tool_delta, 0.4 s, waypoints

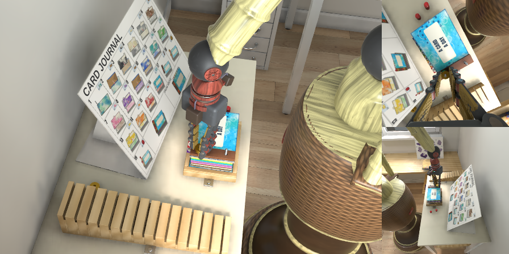R 66 975 755, 0 100 1, 80 1 -60, 21. Camera 1876, 3 77 64, 100 -5 0

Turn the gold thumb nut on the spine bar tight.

R501501501500500612479
